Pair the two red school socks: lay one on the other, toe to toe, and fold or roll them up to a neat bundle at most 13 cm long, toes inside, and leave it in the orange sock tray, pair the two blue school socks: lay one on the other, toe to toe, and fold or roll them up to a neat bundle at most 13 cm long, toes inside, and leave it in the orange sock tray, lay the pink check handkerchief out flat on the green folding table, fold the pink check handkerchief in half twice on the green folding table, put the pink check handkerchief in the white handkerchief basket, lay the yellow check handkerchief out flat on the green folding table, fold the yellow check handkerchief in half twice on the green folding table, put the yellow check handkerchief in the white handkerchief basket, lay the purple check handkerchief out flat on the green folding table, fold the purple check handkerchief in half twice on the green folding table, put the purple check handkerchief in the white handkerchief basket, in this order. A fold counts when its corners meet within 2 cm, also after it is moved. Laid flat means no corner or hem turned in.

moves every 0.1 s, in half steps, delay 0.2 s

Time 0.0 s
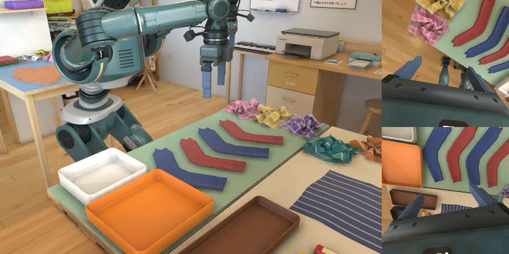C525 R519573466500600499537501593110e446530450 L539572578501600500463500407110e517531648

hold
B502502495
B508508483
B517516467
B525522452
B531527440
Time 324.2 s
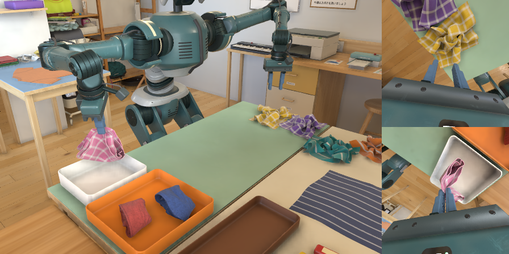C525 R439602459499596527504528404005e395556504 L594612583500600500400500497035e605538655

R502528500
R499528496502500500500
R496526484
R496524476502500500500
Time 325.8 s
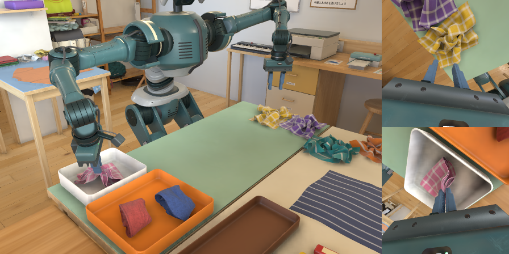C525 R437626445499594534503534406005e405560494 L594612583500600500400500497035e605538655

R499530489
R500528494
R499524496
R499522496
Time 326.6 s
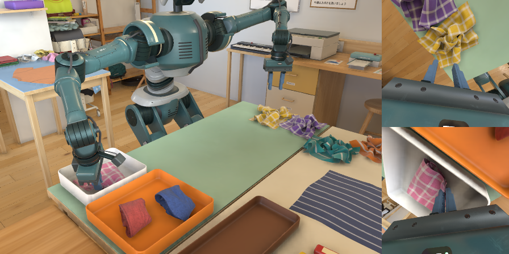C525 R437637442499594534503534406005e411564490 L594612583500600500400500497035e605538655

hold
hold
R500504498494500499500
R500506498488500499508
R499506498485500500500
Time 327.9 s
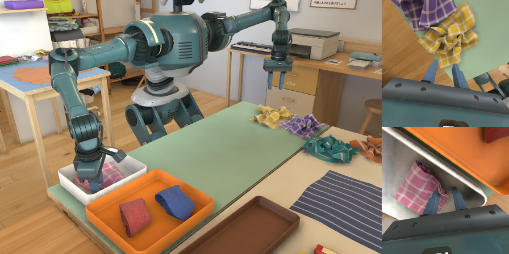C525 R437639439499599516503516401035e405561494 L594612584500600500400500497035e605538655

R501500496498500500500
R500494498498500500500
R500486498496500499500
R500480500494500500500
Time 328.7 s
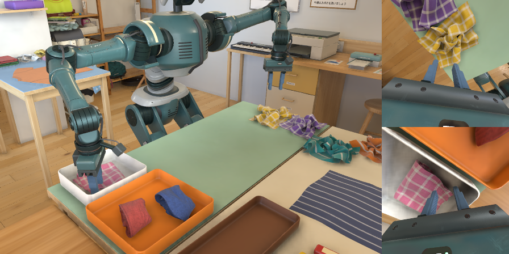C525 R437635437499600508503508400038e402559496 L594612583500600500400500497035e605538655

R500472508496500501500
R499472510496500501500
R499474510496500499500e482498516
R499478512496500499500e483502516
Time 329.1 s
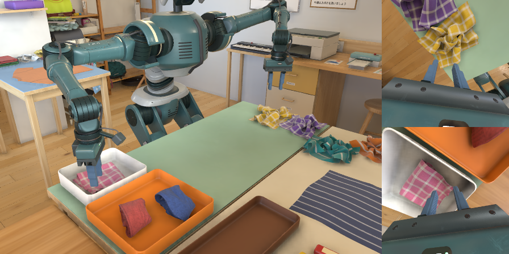C525 R437628439500600503503504400038e399557499 L594612584500600500400500497035e605538655

R502486509496500499500
R501494504
hold
hold
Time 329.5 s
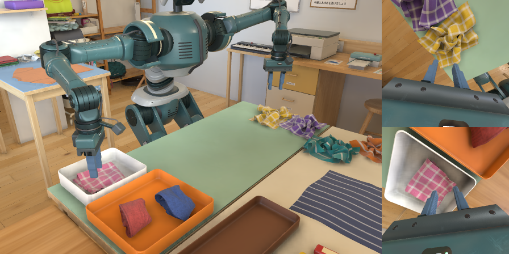C525 R437624441500600500503500400038e396557503 L594612584500600500400500497035e605538655

hold
R499504506
R495508511500500500497
R494512517
R493516521500500500496
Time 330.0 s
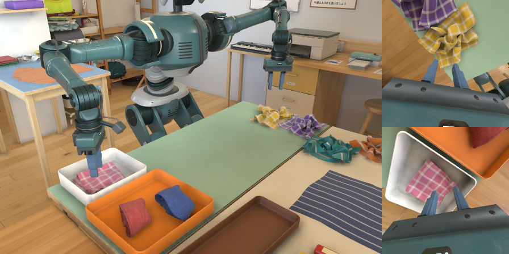C525 R437624441500600500503500400038e395556503 L594612583500600500400500497035e605538655

R492520523
R493522521
R496522517
R496524516500500500497
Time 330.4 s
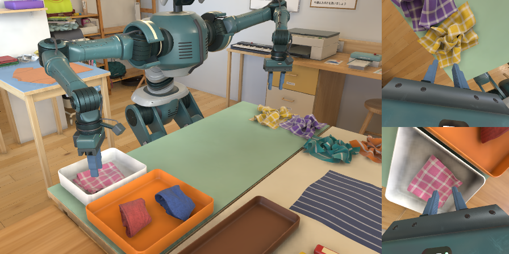C525 R436626445500600500503500400033e393555506 L594612583500600500400500497035e605538655

R497526514
R497526512
R498526510
R499524506
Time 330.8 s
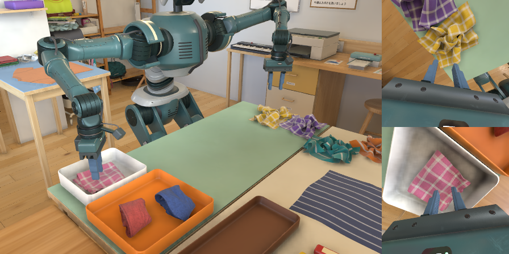C525 R434632449500600500503500400030e392555507 L594612583500600500400500497035e605538655

R499522504
R500516502
R500508502
hold
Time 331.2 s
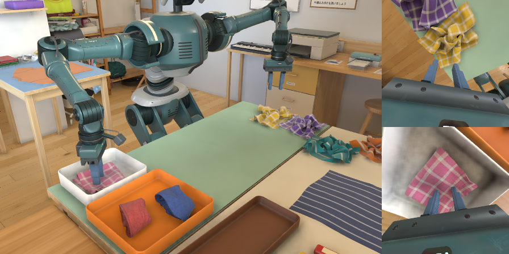C525 R434638450500600500503500400030e392555507 L594612583500600500400500497035e605538655

R500500500
hold
hold
R500502500
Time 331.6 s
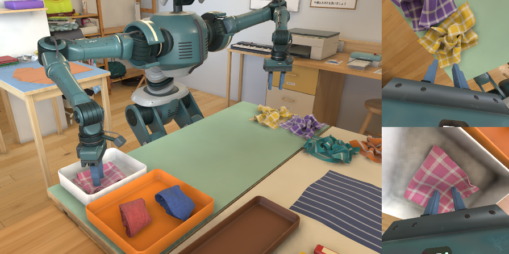C525 R434639451500600500503500400030e393555507 L594612584500600500400500497035e605538655

R500504500
hold
hold
hold
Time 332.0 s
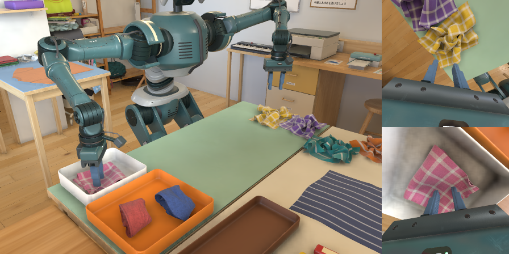C525 R434639451500600500503500400030e393555507 L594612584500600500400500497035e605538655

R500504500
hold
R500504500
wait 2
R501504502
R502504507
R506504510
R505504512
R505504512
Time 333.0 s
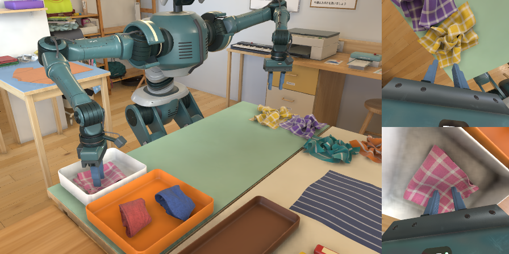C525 R434639451500600499503499400030e393555507 L594612584500600500400500497035e605538655

R505504512
R507504512
R507504512
R506504510
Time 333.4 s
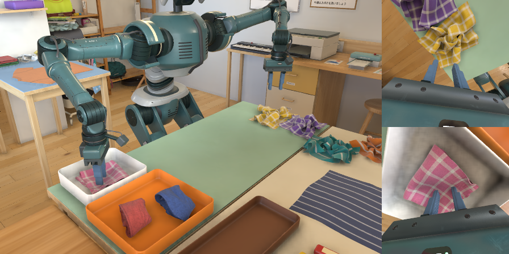C525 R435639453500600499503499400030e392554507 L594612584500600500400500497035e605538655

R504504509
hold
hold
hold
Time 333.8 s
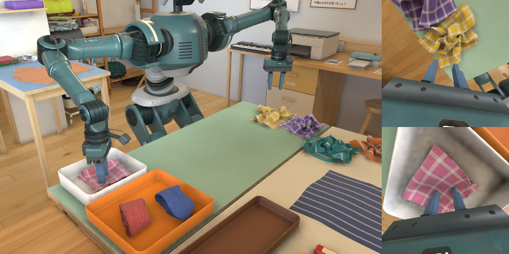C525 R436639455500600499503499400030e392554508 L594612584500600500400500497035e605538655

R502490500502504500500
R502476500502510500500
R503468497500514500500
R503470497500518500500
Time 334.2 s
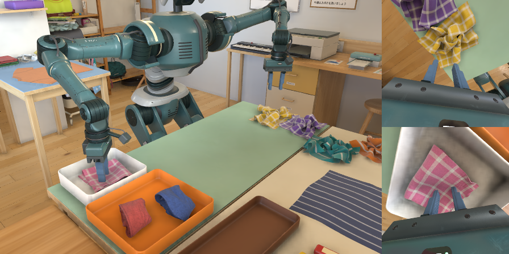C525 R437638455500600500501500400030e392554508 L594612583500600500400500497035e605538655

R505478495500524500500
R505486495500526500497
R508492494500526500500
R508492492500528500500
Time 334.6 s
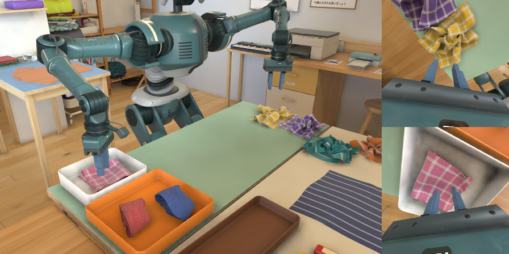C525 R437632455500600500485500401030e391553509 L594612583500600500400500497035e605538655

R508492492500528500500
R508494492500528500500
R508496492500528500500e504510493
R509496490500528500497
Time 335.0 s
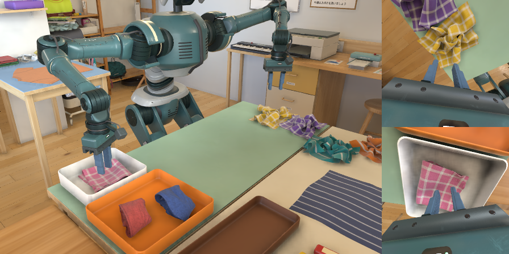C525 R439630453500600500465500406027e392553508 L594612583500600500400500497035e605538655

R511496488500528500500
R511498488500528500500
R511498488500528500500
R511498488500526500500
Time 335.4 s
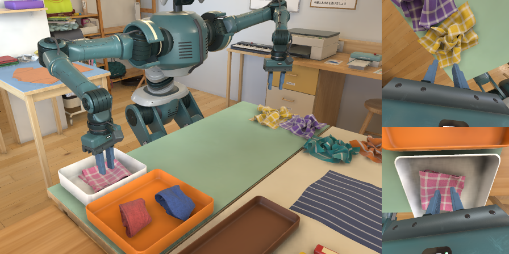C525 R441629451500600500446500416024e393555506 L594612584500600500400500497035e605538655

R511498488500524500500
R511500488500522500500
R509500490500516500500
R506500493500512500500
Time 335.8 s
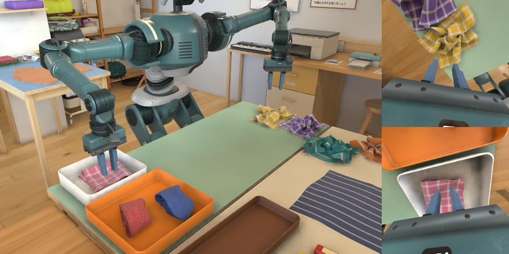C525 R443629449500600500432500426024e395556503 L594612584500600500400500497035e605538655

R503500497
hold
hold
R502504500500500500495
R505508503500500500490
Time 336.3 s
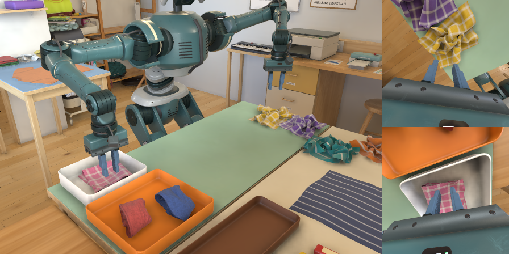C525 R445629447500600501426500433024e396556502 L594612583500600500400500497035e605538655

R507510504
R507512504500500500495
R507514504
R507516504
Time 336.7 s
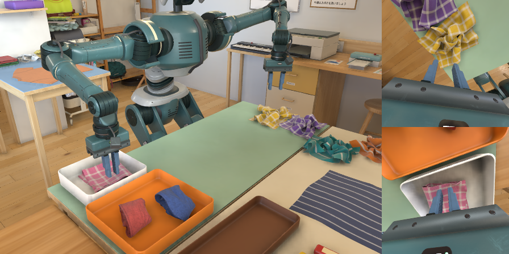C525 R446630448500600501426500433014e397556501 L594612583500600500400500497035e605538655

R506514501
R502514500
R500514500
R500514500500500500503
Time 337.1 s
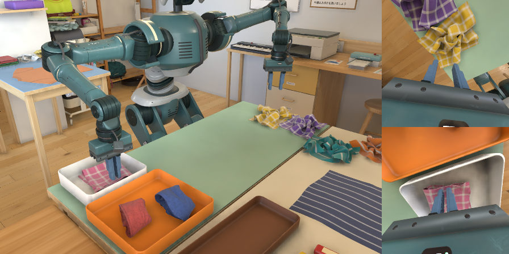C525 R447633448500600501426500433008e398557501 L594612583500600500400500497035e605538655

R500514500500500500497
R500514500500500500495
R500512500
R500512500
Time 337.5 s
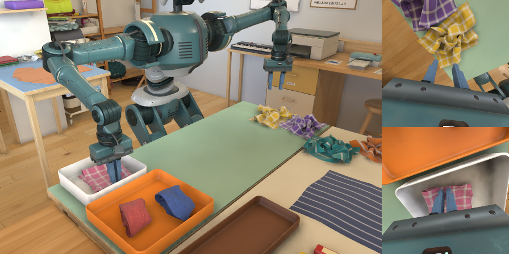C525 R447637448500600501426500433003e398557500 L594612583500600500400500497035e605538655

R500510500
R500506500
hold
hold
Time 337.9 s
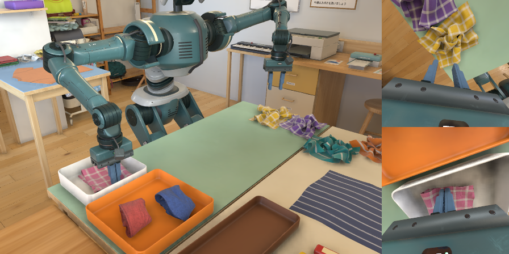C525 R447639448500600500426500433002e399558499 L594612584500600499400500497035e605538655

hold
R500494500500498500505
R500482500500498500507
R500468500500496500500
R501460502500492500504
R501460502500488500500
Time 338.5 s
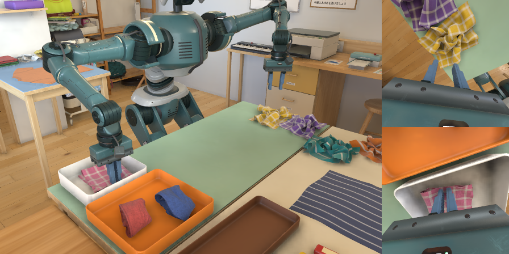C525 R447637448500600501426500432008e398557500 L594612583500600500400500497035e605538655

R503466503500486500506
R505470505500484500500
R507470506500482500505
R508474508500480500500
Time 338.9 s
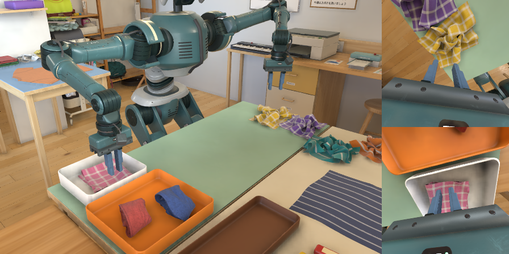C525 R448628449500600500433500426018e397556501 L594612583500600500400500497035e605538655

R510476511500480500505
R509480513500482500500
R511484513500482500500
R509492513500486500500
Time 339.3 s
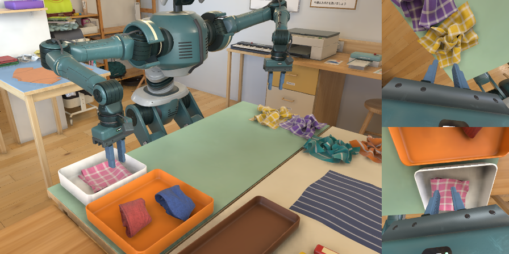C525 R449623451500600500443500418028e396556502 L594612583500600500400500497035e605538655

R508496510500490500500
hold
R502500500500498500503
R500500500
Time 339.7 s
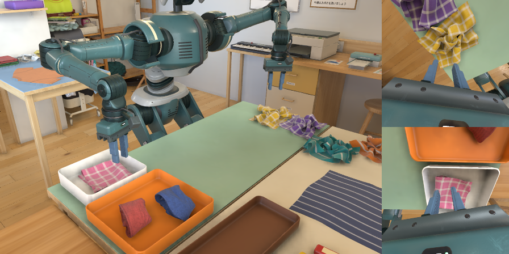C525 R451621453500600500453500412028e395555503 L594612583500600500400500497035e605538655

hold
hold
hold
R509498506
R519494515500498500497 L500502502
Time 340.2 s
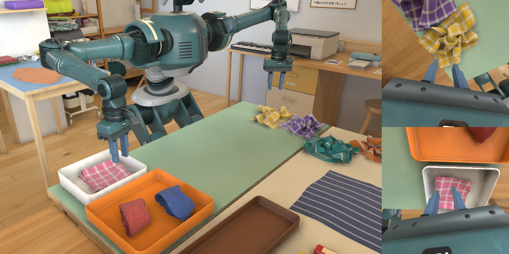C525 R451621453500600500453500412031e395555503 L594612583500600500400500497035e605538655

R526492521500494500500 L501504504
R530490522502494500496 L501504504500502500500
R534488527502494500500 L499504504
R542488531500492500500 L499504504498502500500
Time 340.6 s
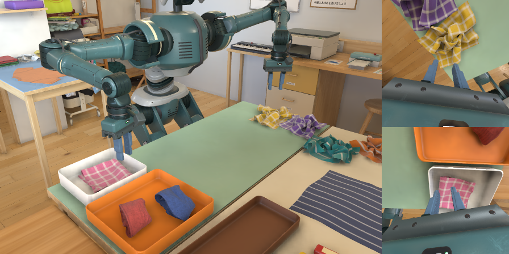C525 R454620455500600500454500411028e396555503 L594612584500600500400500497035e605538656

R545486536500490500500 L501506504e501514513
R550486539500490498495 L501506504498502500500
R555488545500490498500 L500506506498504501500
R556490549500490500500 L499506506
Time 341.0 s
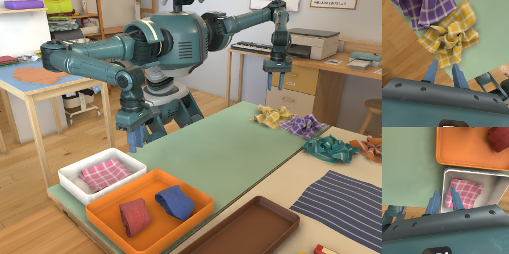C525 R462617462500600500459500409026e398556500 L594613585500600499400500498035e605539657

R559492554500488500500 L498508508498502500500
R560496556502488499497 L500508506498504500500
R560500558503488497500 L500508506
R560502558501488494500 L500508508498502500500
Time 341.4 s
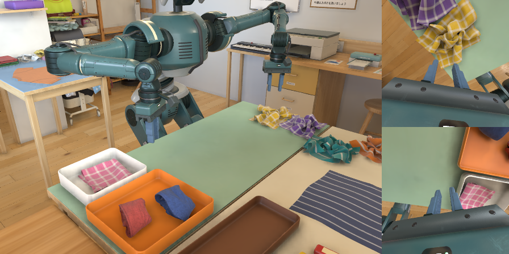C525 R475615473500600499468499405021e403558496 L594615586500600497400500501035e604541659

R558502558501488494500e540508471 L500506508498502500500
R560500558501488496497e547506471 L500506506498504501500e499514514
R560500558499488496500 L500508506498504501500
R559502560500488494500 L498510508
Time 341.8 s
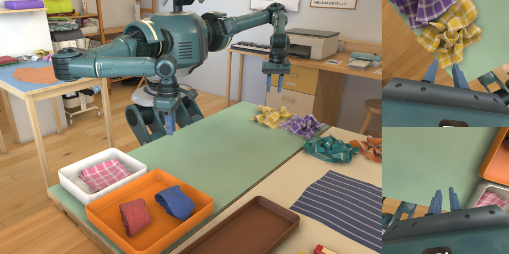C525 R488615486503600501477501403018e411561490 L594616588500600496400500503035e604542662

R557502560501488494500 L499506506498502500500
R559504560501486496497 L500506506498504500500
R559504560501488496500 L500508506498504500500
R559504560501488494500 L500508508
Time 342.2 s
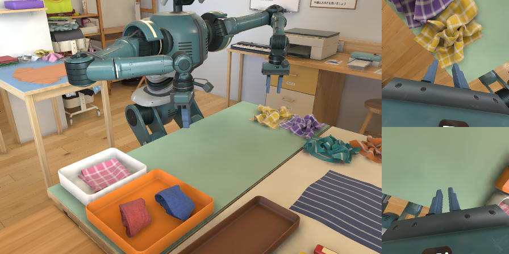C525 R500615499507600501486502401015e423563483 L593618589499600494400500505035e604545664

R559504560501488494500e581512483 L498508508498502501500
R557504560501488496500e582506486 L499508506498504501500
R557504560501488496500 L500508506498504500500
R559504560500488494497 L500508508498504500500
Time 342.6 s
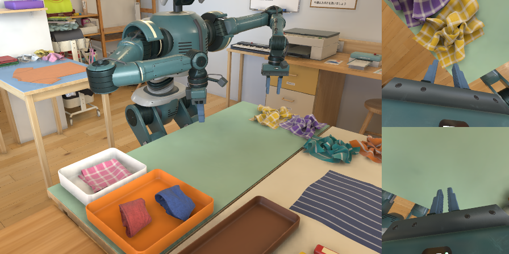C525 R513616512510600502495502400012e441567478 L593620591499600493400500507035e603546667

R559504560500488494500 L500506508
R557506560501488496500 L500506506498502501500
R556506557501488496500 L500508506
R558506558501488494500 L500508506498504500500
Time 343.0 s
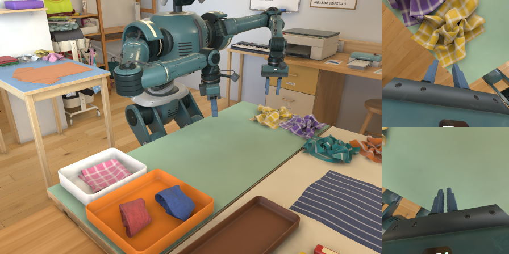C525 R526617526513599503504502400008e460569478 L593621592499600492400500510035e602548669

R556506557501488494500 L500506506496504499500
R555508559500488494503 L498506508
R556512557500490492503 L498508508498502500500
R554516555501492490497 L500508506498504500500
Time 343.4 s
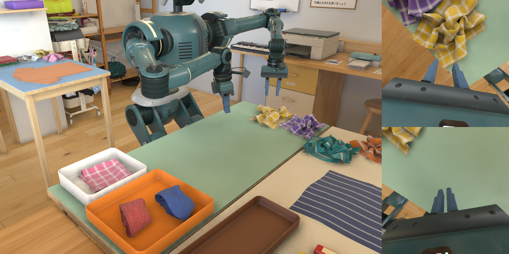C525 R538618538516599505514503401008e478572482 L593623594499599490401500512035e601550672

R554522555501492490500 L500508506498504501500
R551526552502492492500 L499508506e496516509
R545528549502492492500e546512532 L499506506498502500500e498518510
R541526543500494492500 L500504506498504500500e495512513
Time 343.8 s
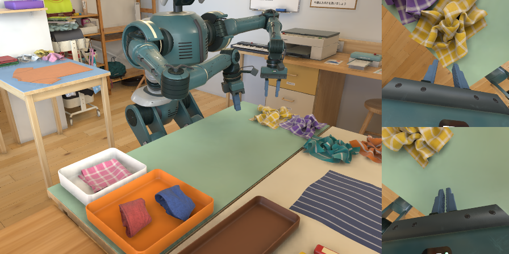C525 R550622551521598506520501402005e492575489 L593624595498599488401500515035e600551674

R540526539500494492500 L500504506e496506509
R534526536501494494500 L501506504
R530522530501496496500 L500504502498502500500
R526518527499496496500 L500504502
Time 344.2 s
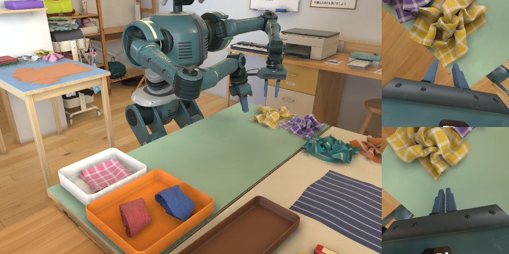C525 R560628561526596508526501403005e501578496 L593626597498599487401500517035e599554676

R521516522 L499504504
R516512518501498496500
R510506511 L500502502
hold
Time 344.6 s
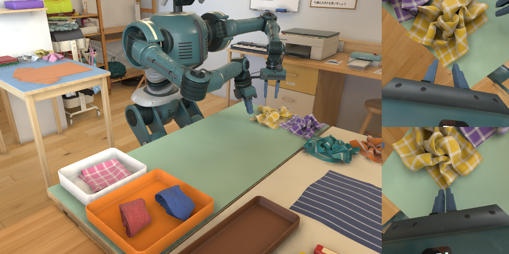C525 R565632567528596508528500404005e506581501 L593627597498599486402501517035e599555677

L500500500
hold
R500500500
R504506501
R507512504
R509518504
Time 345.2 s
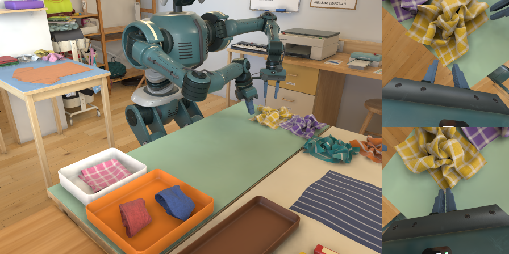C525 R567633568529595509529500404005e506582502 L593627597498599486402500517035e598555678

R509520504
R507522504
R508522502
R506518501
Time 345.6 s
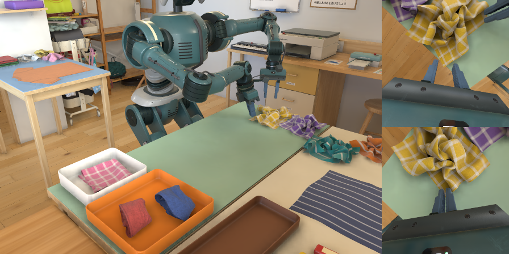C525 R568636569529595509529500404005e507583504 L593627597498599486402500517035e598555678

R504514501
R502508500
R500508500500500500497
hold
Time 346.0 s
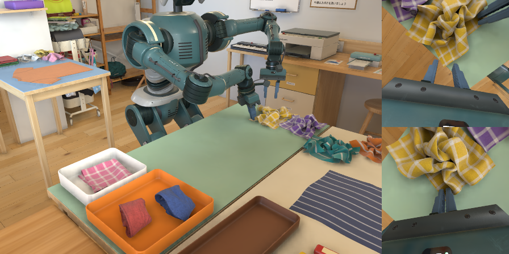C525 R570640569529595509529500404005e508585505 L593627597498599486402501517035e598555678

R500508500500500500505
hold
hold
R499506498
